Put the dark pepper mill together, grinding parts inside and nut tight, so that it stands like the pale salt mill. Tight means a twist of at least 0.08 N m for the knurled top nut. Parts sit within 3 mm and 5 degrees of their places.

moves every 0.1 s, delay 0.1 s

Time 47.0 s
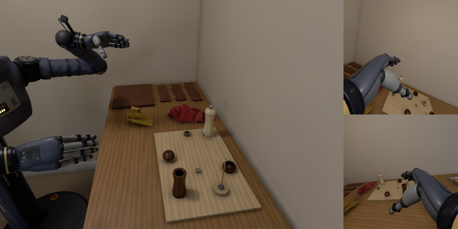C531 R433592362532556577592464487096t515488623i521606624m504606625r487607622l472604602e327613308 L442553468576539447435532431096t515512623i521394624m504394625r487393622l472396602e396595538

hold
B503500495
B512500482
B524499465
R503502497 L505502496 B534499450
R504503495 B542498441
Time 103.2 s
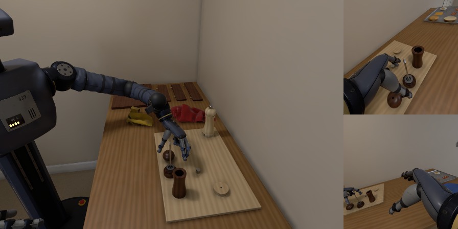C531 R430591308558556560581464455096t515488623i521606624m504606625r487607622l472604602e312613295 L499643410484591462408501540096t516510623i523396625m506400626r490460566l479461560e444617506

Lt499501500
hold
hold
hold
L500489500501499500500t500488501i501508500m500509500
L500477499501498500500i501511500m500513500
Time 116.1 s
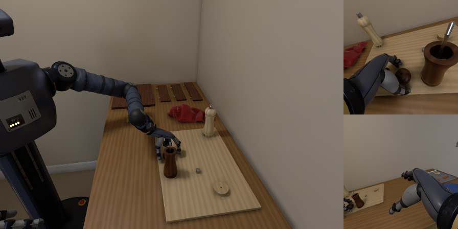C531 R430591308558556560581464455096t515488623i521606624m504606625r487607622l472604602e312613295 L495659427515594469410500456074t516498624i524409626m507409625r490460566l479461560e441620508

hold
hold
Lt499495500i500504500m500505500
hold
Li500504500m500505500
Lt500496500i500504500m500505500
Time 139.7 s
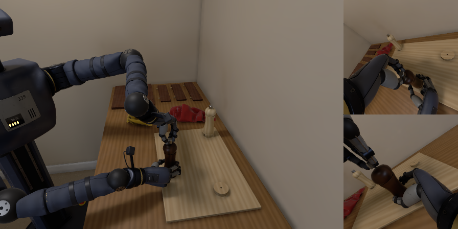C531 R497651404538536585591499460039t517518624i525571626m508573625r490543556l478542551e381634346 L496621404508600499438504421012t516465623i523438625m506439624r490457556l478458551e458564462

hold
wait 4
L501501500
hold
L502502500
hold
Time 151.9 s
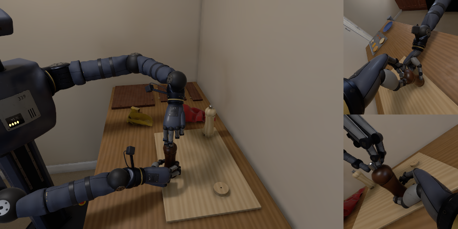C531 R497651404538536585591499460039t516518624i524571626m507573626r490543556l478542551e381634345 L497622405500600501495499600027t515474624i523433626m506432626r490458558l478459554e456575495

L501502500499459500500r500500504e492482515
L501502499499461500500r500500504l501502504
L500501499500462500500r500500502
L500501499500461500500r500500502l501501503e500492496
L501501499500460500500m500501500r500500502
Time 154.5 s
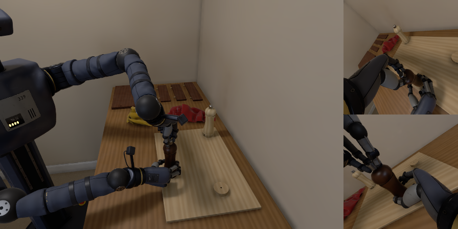C531 R497651404538536585591500460039t516517624i526571625m507573626r490543556l478542551e381634346 L497623405500600500458501409016t515469624i524438626m506439626r490460566l478461559e457562455

Lt500498499i500502499m500502499
Lt501487496i499505498m500505497r500500499l501499499
Lt502478492i498509496m499509494r500500497l501500497
Lt502474490i498512495m499512494l501499497
Lt502476490r500500497
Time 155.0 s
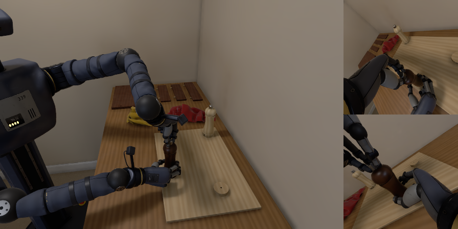C531 R497651404538536585591500460039t516517624i526571625m507573626r490543556l478542551e381634346 L497623405500600500458501409011t516467624i524441625m506442625r490460564l479461557e457562455

L502497500i497513496m500512495r500500497l501500498e498494499
L502493500l500500498
L501493499499516500500t502477491i497513495m499513494r500500497l500500498
L501496499500539500500
L500496501500552500500m499512494r500499497l500499498e500489545
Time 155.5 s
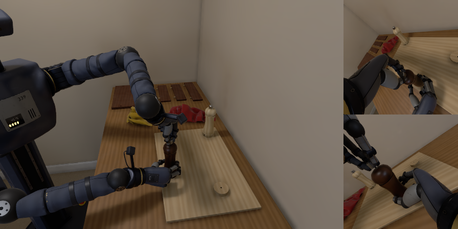C531 R497651404538536585591500460039t516517624i526571625m507573625r490543556l478542551e381634345 L497622404500600500449500414010t516466624i524441626m507442626r490460560l479460554e456560457

L500496501499555500500e498491552
L500496500499556500500e497498553
Rt498540487 L500496499500556500500t500476490r500499498l500499498e496506553
L500496500499554500500e494510550
L501496500499553501500e493513544
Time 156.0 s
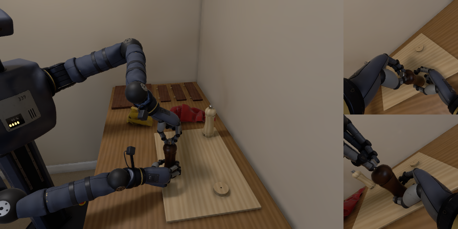C531 R497651404538536585591500460039t516517624i526570625m507573625r490543556l478542551e381634345 L497622405500600501400500508010t517466624i524441625m507443625r490459557l478459552e455560487

L501496500499550501500r500498499e493513535
L501496500499544500500e495512524
L501496499498540500500e497512516
L502496499498539501500
L502496499499538501500
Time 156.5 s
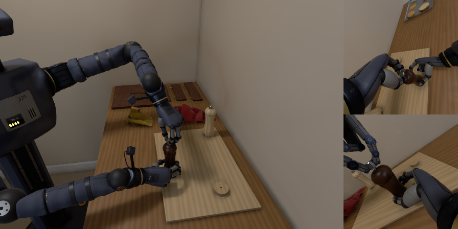C531 R497651404538536585591500460039t516517624i526570625m507573625r490543556l478542551e381634345 L497622405501600501441500581010t517466624i524441625m507442625r490457556l478459551e453567499

L502496499499539500500
L501496500500541500500
L501496500500543500500
L501496499500546501500
L501496499500551501500
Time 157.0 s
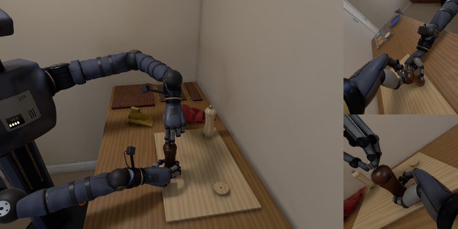C531 R497651404538536585591500460039t516517624i526570625m507573625r490543556l478542551e381634345 L497622405500600500513500599010t517466624i524441625m507443625r490457556l478459551e458576490

L500496499500555500500e511503441
L500496499500556500500e506498431
L500496499500546500500t499476491e501496437
L499496499501524500500e498497466
hold
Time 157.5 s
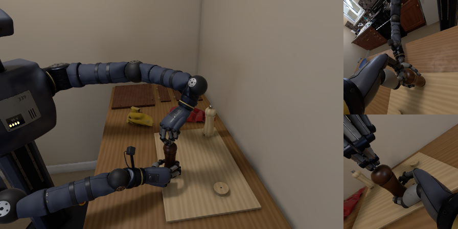C531 R497651404538536585591500460039t517517624i526570625m507573625r490543556l478542551e381634345 L497622405499600498584501555010t516466624i524441625m507443625r490457556l478459551e460578464

Rt498540486i495479493 L500496502
hold
hold
L500501500t500486496i499507498m499507497
L501505500500496500500t500499500i500501500m500501500
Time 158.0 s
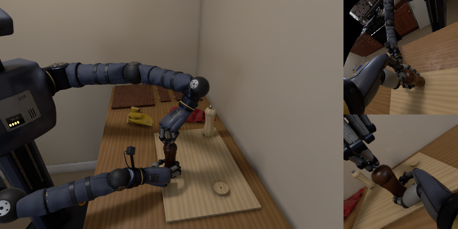C531 R497651404538536585591499460039t516517624i524571625m507573625r490543556l478542551e381634346 L497622405500600500587500550010t516466624i524441625m507442626r490457556l478459551e460578462

L501505501501477500500t500501500i500498500m500499500
L501504501501456500500t500502500i500497500m500497500e499502559
L501502502500446500500t500503499i500496499m500496499e494496567
L500502502499445500500t500506499i500493499m500491499r500501502l500501501
L500501500499449500500t500506500i499494500r500502504l500501504e488489548
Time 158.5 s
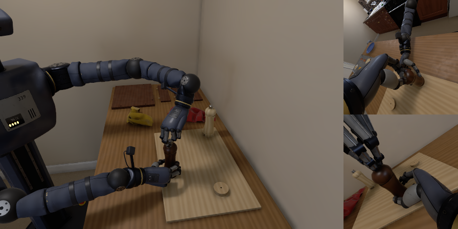C531 R497651404538536585591499459039t516518624i524571625m507573625r490543556l478542551e381634345 L497623405500600501539499592018t516470624i524437625m506438626r490457556l478459551e458577487

L500501499499453500500t500503500m500495500r500503505l501502504
L500502499499456500500r500501506l501501505e489481525
L500502500499459500500l500500502
L500501500499461500500r500500504l500500502
L500501499500462500500l500500502
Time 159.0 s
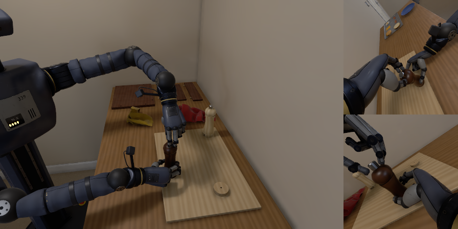C531 R497651404538536585591499460039t516518624i524571625m507573625r490543556l478542551e381634345 L497623405500600500465500594028t515474624i523432625m506432625r490459563l479460556e454569498

L501501499500462500500e498478491
L501501499500461500500r500500501l500500502
L501500499500457500500
L501501499500453500500e505484467
L502501498500449500500
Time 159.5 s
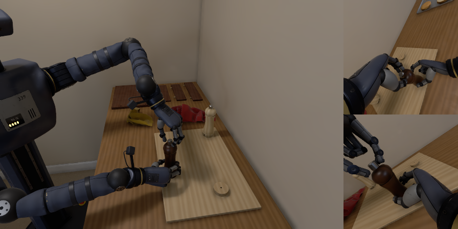C531 R497651404538536585591499460039t516518624i524571625m507573625r490543556l478542551e381634345 L497623405500600500407500537028t515474624i523432625m506432625r490460565l478461559e454558490

L502501498501446500500e505487450
L501502499501444501500
L501501499501444501500
L501501499501444501500e501505447
L500502499500444501500
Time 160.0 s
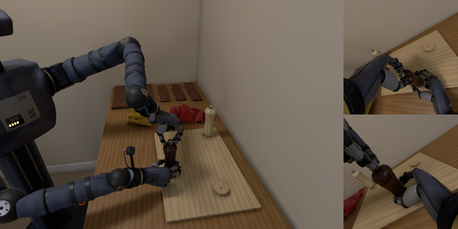C531 R497651404538536585591499460039t516517624i524571625m507573625r490543556l478542551e381634346 L497623405501600500419500441028t515474624i523432625m506432625r490460566l478461559e456556463

L499502498500456501500
L500502498501478501500
hold
hold
hold
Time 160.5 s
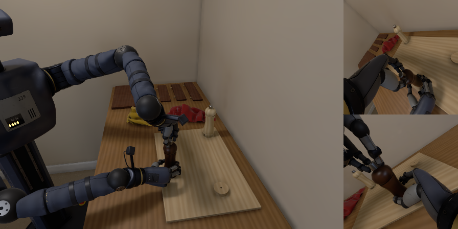C531 R497651404538536585591499460039t516518624i524571625m507573625r490543556l478542551e381634346 L497623404501600500458500409028t515474624i523432625m506432625r490460566l478461559e456559453

L501501500
Rt497539487
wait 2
Lt500496500i500505500m500505500
hold
Li500505500m500505500
Lt499497500i500505500m500505500
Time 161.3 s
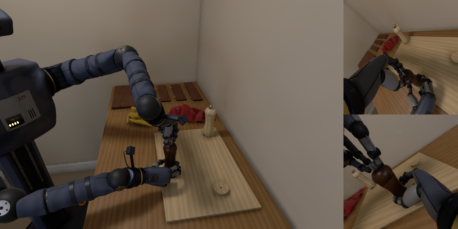C531 R497651404538536585591499460039t516517624i524571625m507573625r490543556l478542551e381634346 L497623405500600500458500409022t516472624i523435626m506435625r490460566l478461559e456559453

Lt499497500i500505500m500505500
Lt500497500i500506500m500505500
Lt500501500i500501500m500501500
Lt501491497i499504498m500504498r500500499
Lt502481493i498508496m499508495r500500497l501500498
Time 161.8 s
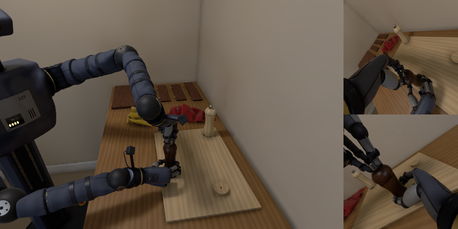C531 R497651404538536585591499460039t516517624i524571625m507573625r490543556l478542551e381634346 L497623405500600500458500409015t515470624i524441626m506440626r490460566l478461559e456559453

Lt503474490i498512495m499511494
L501498500t502477492r500500497l501499497
L501494500i498512496r500500497
L501493500500513500500l500500498e498489510
L501496500500535500500r499500497l500500498e499485527
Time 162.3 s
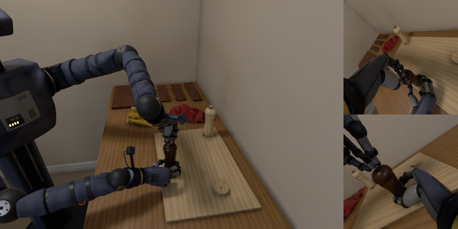C531 R497651404538536585591499460039t516517624i524571625m507573625r490543556l478542551e381634346 L497622405500600500458500409010t516466623i524441625m506441625r491460562l479460556e455559454

L501496501500550500500t500479492i498513495l500500498e500487542
L500496501499554500500r500499497l500499498e499491550
L500496500499555500500e498497552
L500497500500556500500m500511495r500499498l500499498e497504553
L501497500500555500500
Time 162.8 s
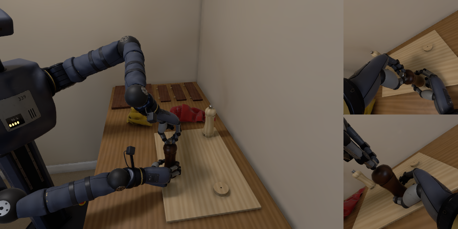C531 R497651404538536585591499460039t516517624i524571625m507573625r490543556l478542551e381634345 L497622405500600500404500473010t517466624i524441625m506441625r490459558l478459553e455554475

L501496500499554500500
L501496500499550500500t499479492r500499499l500500499e493513538
L501497500499544500500e494511527
L502496499499540500500
L503496499499539501500
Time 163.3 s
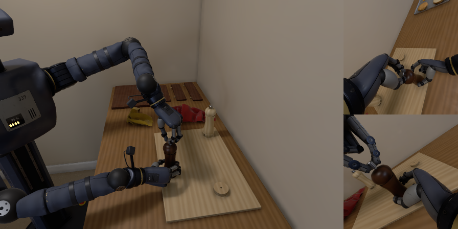C531 R497651404538536585591499460039t516517624i524571625m507573625r490543556l478542551e381634345 L496622405501600501427499568010t516466624i524441625m506441625r490458556l478459551e453562498

L502496499498538501500
L502496499498538501500e506526499
L502497500499540500500e509527490
L502497500500543500500
L501497499500545500500
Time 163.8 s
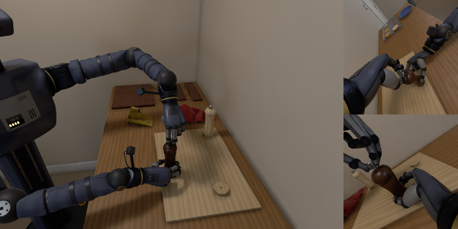C531 R497651404538536585591499460039t516517624i524571625m507573625r490543556l478542551e381634345 L497622405500600500484500599010t516466624i524441625m506441625r490458556l478459551e455573497

L501497498500549500500
L501497499500554500500e512504444
L501497499500556500500
L500497499501551500500
L499496499501531501500
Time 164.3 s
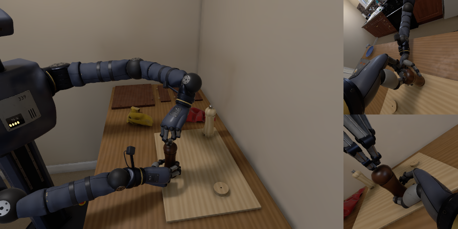C531 R497651404538536585591499460039t516517624i524571625m507573625r490543556l478542551e381634345 L498622405500600499570501571010t516466624i524441625m506441625r490458556l478459551e460578473

hold
hold
L501496501501500499500
hold
L500497499t499485495i498508497m500508496r500499500
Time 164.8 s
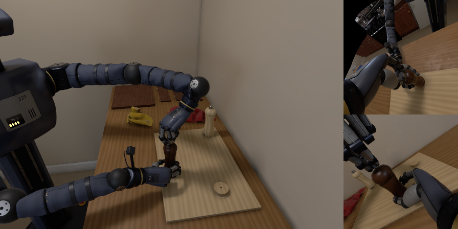C531 R497651404538536585591499460039t516517624i524571625m507573625r490543556l478542551e381634345 L497622405499600499587501550010t516466624i524442625m506441625r490458556l478459551e460579462

L500501500t500496499i499502499m500502499r500499500
L501505501500495500500t500501500i500499500m500499500r500501500
L501506501501475500500t500502500i500498500m500497500r500501500e500500536
Rt496539487i498479493 L501504501501455500500t500503500i500497500m500497500e499498559
L501501502500446500500t500504500i500495500m500495500e492496568
